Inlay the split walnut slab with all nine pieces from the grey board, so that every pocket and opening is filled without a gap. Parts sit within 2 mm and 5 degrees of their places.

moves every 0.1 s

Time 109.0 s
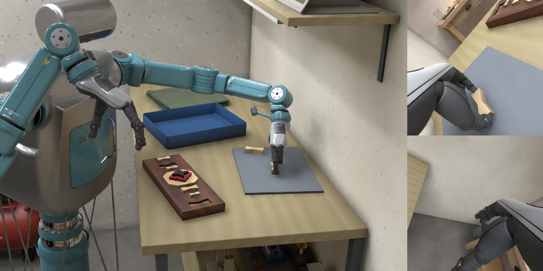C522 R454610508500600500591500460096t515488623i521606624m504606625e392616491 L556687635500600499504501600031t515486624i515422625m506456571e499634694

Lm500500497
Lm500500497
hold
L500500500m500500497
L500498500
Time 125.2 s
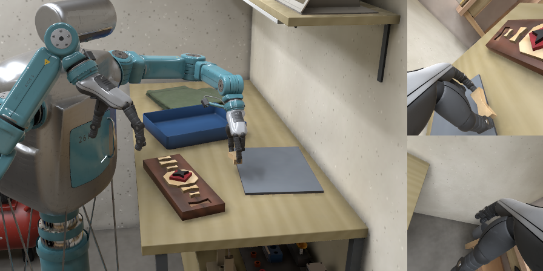C522 R454610508500600500591500460096t515488623i521606624m504606625e391616491 L524676631501600498472502596037t515490625i516420625m506456563e488630720

L487500474500519500500
L487500474500519500500
L487500474500518500500
L487500474500518500500
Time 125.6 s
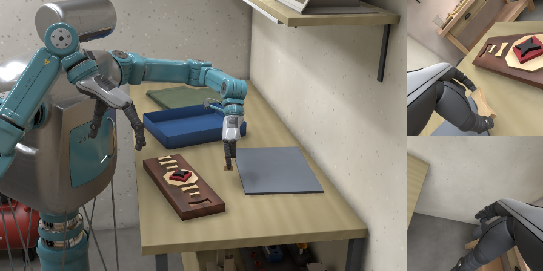C522 R454610508500600500591500460096t515488623i521606624m504606625e391616491 L519676619500600498500502600037t515490625i516420625m506456563e494633710

L487500474500519500500e512501472
L487500474500519500500
L488500474500519500500
L488500474500519500500
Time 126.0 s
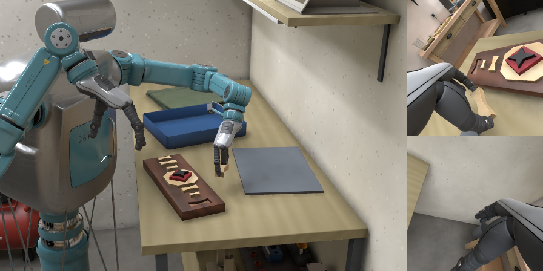C522 R454610508500600500591500460096t515488623i521606624m504606625e391616491 L513676607500600498531502595037t515490625i516420625m506456563e498634698

L487499474500518500500
L487500474500518500500
L487500474500519500500
L487500474500519500500
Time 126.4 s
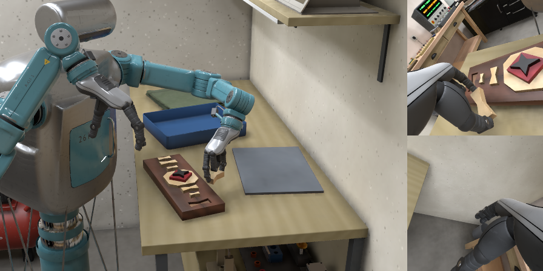C522 R454610508500600500591500460096t515488623i521606624m504606625e391616491 L507676596499600498556502583037t515490625i516420625m506456563e501635683

L487500474500518500500
L488500474500518500500
L488500473500519499500
L487500473500519499500e496494458
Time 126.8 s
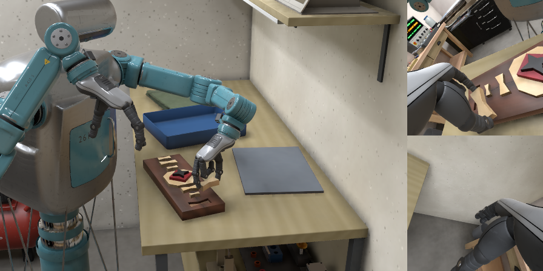C522 R454610508500600500591500460096t515488623i521606624m504606625e391616491 L502676585499600499576501565037t515490625i516420625m506456563e501635667

L487501474500519500500e493493458
L488503475500518500500
L490510481500515500500
L493514488500511500500
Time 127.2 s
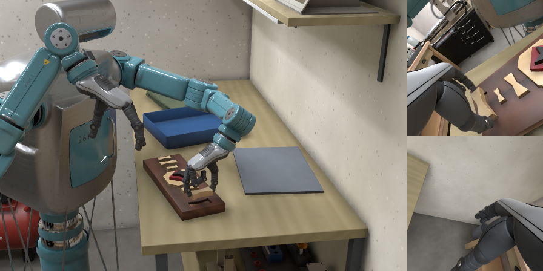C522 R454610508500600500591500460096t515488623i521606624m504606625e391616491 L498677576499600499589502546037t515490625i516420625m506456563e497633650

L497512495500506499500t502480497i501519497
L500508498
L501504500500500500500
hold
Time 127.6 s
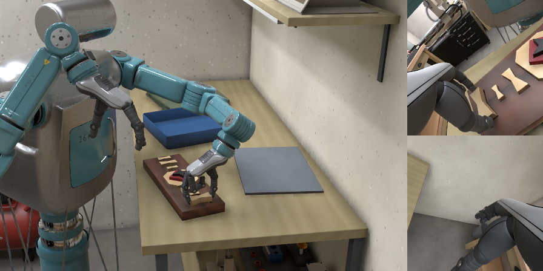C522 R454610508500600500591500460096t515488623i521606624m504606625e391616491 L497681575499600499591501541037t516490624i515420625m506456563e495635647

hold
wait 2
L500500500500502500500
L500500500500503500500
hold
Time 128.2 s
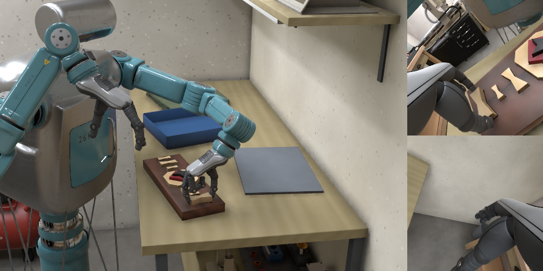C522 R454610508500600500591500460096t515488623i521606624m504606625e391616491 L497681575499600499592501539037t516490624i515420625m506456563e495635646

hold
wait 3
L500501500
L500502500
L500502500
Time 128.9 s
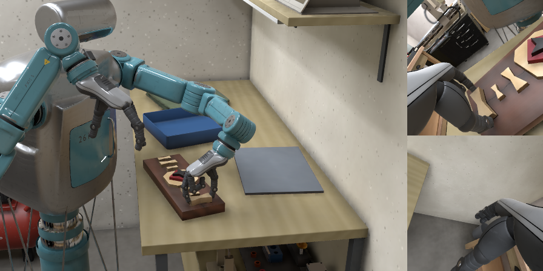C522 R454610508500600500591500460096t515488623i521606624m504606625e391616491 L497682575499600499592501539037t516490624i515420625m506456563e495635646

L500502500t500480498
L500502500
L500502500
L500502500
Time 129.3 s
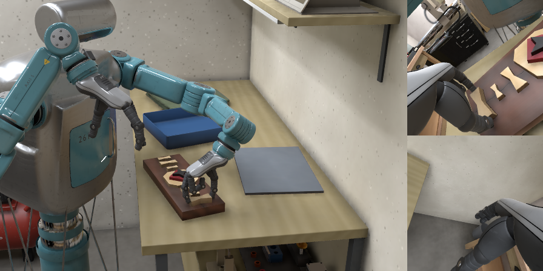C522 R454610508500600500591500460096t515488623i521606624m504606625e391616491 L497682575499600499592501539037t515490624i515420625m506456563e495635646

L500502500
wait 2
L500501500t500490499i501510499
L500499500t501500500i500501500
Lt500501500i500499500
L500499500t500501500i500498500
Lt500502500i500498500
L500499500t500502500i500498500
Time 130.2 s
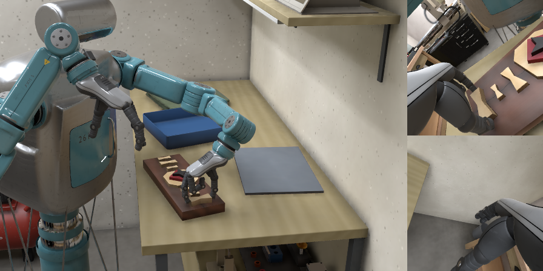C522 R454610508500600500591500460096t515488623i521606624m504606625e391616491 L497682575499600499592501539041t516493624i515417625m506456563e495635646

L500496500t500507500i500492500m500501504
L500493500t500505500m500500506
L500491500t499503500m500500506
L500492500m500500506
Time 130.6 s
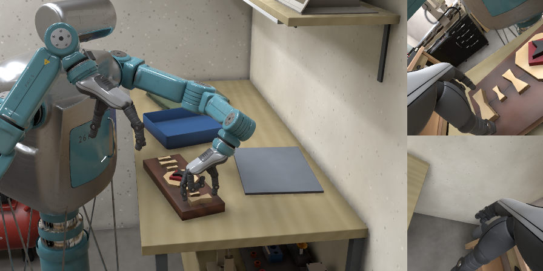C522 R454610508500600500591500460096t515488623i521606624m504606625e391616491 L497679575499600499592501539050t515498624i515410625m506456568e495634646

L500495500m500500505
Lm500500504
L500499500
hold
Lm500500501
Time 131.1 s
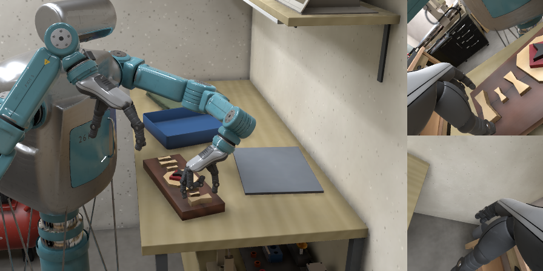C522 R454610508500600500591500460096t515488623i521606624m504606625e391616491 L497678575499600499592501539050t515498624i515410625m506456574e495633646

Lt500494500i500507500
L500500501500499499500t500488500i500512500
L500501501501499499500t500488500i500513500
L500503500t500489500i500512500
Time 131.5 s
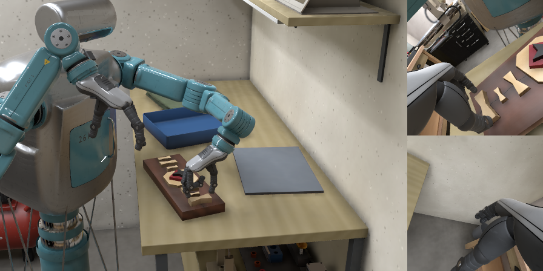C522 R454610508500600500591500460096t515488623i521606624m504606625e391616491 L497678575500600500592500540033t515487624i515422625m506456574e496633646

L500506500t500490500i500505500
L500509501i500505500
L500510502t501499500i501504500m500500499
L500512501t501497499i501508499m500500498
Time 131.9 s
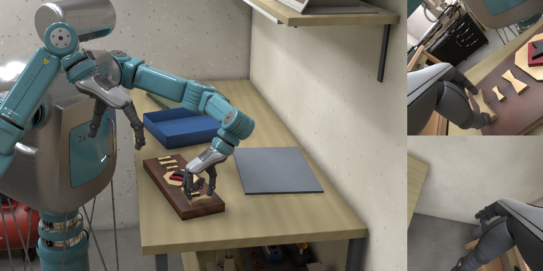C522 R454610508500600500591500460096t515488623i521606624m504606625e391616491 L497680575500600499592500540027t514482624i515425625m506456574e495634646

L500515501m500500497
L500517502502500501500m500500497
L501517503t501494500i501508499m500500497
L501516503
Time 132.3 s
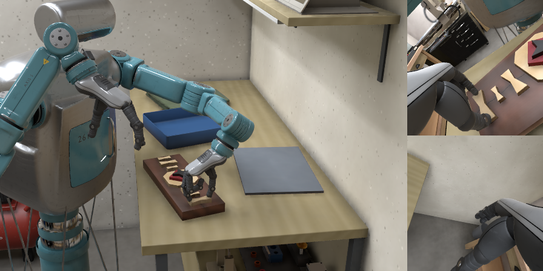C522 R454610508500600500591500460096t515488623i521606624m504606625e391616491 L496681575500600500592500540028t515484624i515426625m506456570e495635646

Lt501492500i501509499m500500497
Lt501490499i501510498
Lt501489499i501512498m500500497
hold
L502516501t501487499i501514498m500500498
L503517500
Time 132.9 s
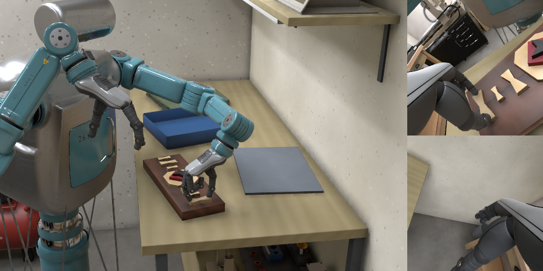C522 R454610509500600500591500460096t515488623i521606624m504606625e391616491 L496681575500600500592500540028t515484624i515426625m506456566e495635646

Lt502485498i502516497m500499498
Lt501484498i502517497
Lt501482497m500499498
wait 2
L501499501t501484498m500500499e502496503
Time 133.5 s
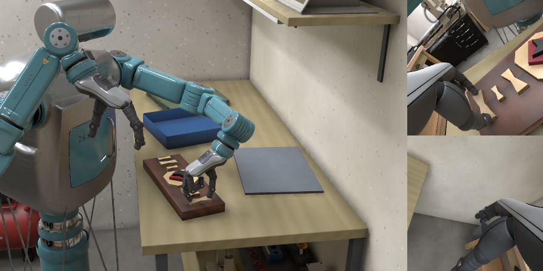C522 R454610508500600500591500460096t515488623i521606624m504606625e391616491 L497681575499600500592501539028t515484624i515427625m506455564e495635645

L498481502t501485498i502516497e505488506
L493465508t501487498i502515497
L488458515t500506501i499488502m500502511
L487459520
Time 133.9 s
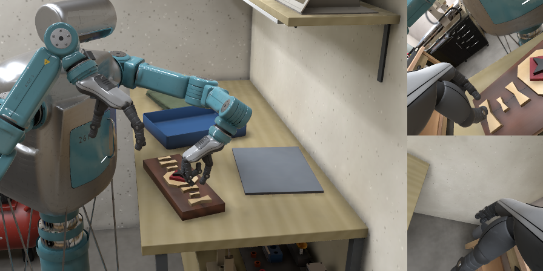C522 R454610508500600500591500460096t515488623i521606624m504606625e391616491 L494670578500600501592500540010t516472623i516438623m506456565e498630650

L488464519
L493479511m500500502
L497493504m500499501
hold
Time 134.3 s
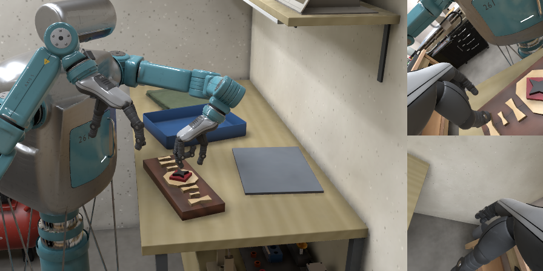C522 R454610508500600500591500460096t515488623i521606624m504606625e391616491 L491660583500600501592500540024t515481624i515426625m506457574e500627656

hold
L498493503
R500500500 L497488505
L497492505
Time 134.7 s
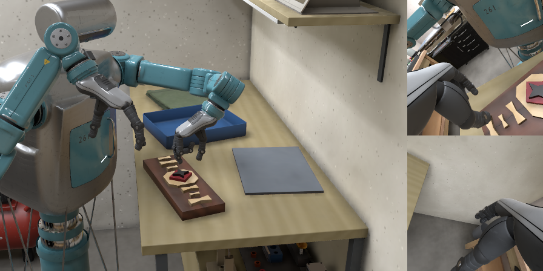C522 R454610508500600500591500460096t515488623i521606624m504606625e391616491 L490657584499600501592500540025t515481624i515426625m506456574e500626657

L498501503
hold
hold
L500501500
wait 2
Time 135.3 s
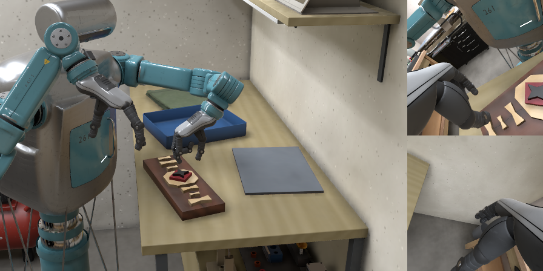C522 R454610508500600500591500460096t515488623i521606624m504606625e391616491 L489657585499600501592500540025t515481624i515426625m506456574e500626658

L496504510t500495500i500505500
L492508522i500505499
L488512536t500498500i500502500
L485515545t500498500i500502500
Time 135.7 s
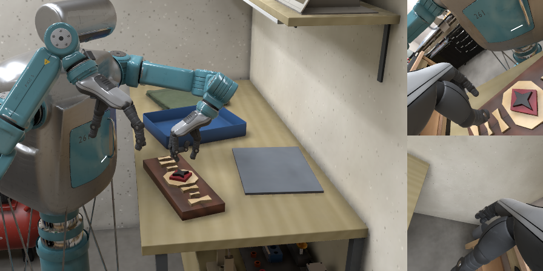C522 R454610508500600500591500460096t515488623i521606624m504606625e391616491 L486660593500600501592500540019t516477624i515430625m506456574e502630667

L482517549500500500500t500492499i501508499m500500498e500512553
L481517550t500499500i500501500m499500500
L481516551t500492499i501508499m500500499
L482517551500500500500t499503501i499497501m500500501
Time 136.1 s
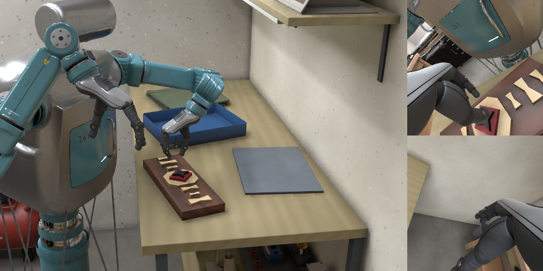C522 R454610508500600500591500460096t515488623i521606624m504606625e391616491 L477668617500600500592499540011t516472624i516435625m506456573e500634689

L483518550
L484519546
L488521532500500501500t500502500
L494522516
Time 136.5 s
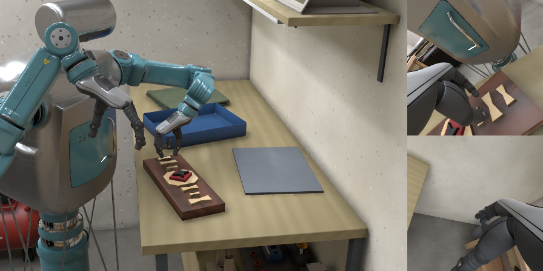C522 R454610508500600500591500460096t515488623i521606624m504606625e391616491 L471677633500600500592500540017t515475625i515431626m506456574e493637709

L498515505
hold
hold
hold
L501502500
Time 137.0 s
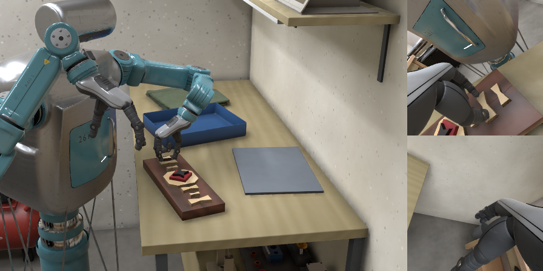C522 R454610508500600500591500460096t515488623i521606624m504606625e391616491 L471679634500600500592500540017t515476624i515431626m506456574e492639710

L501505500
L500508500
L500509501501500500500
L501511502
